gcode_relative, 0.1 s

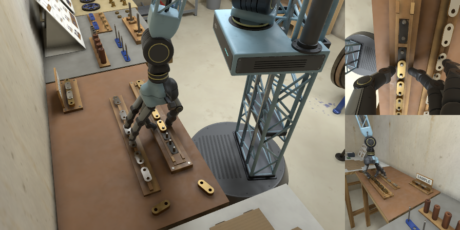R 408 298 44, 0 2 -100, 95 32 1, 31, tips 0 -30 176, 30 106 171, 0 24 178, -30 105 171. Camera 404 949 672, -4 -74 -67, -100 6 -1

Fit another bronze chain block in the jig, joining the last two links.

G91 G1 X0.1 Y0.2 Z5.8 A0.0 B0.0 C0.5 S29.9
M100 (thumb) 0.0 1.0 0.0
M100 (index) 0.0 7.8 -5.0
M100 (ring) 0.0 5.7 -3.9
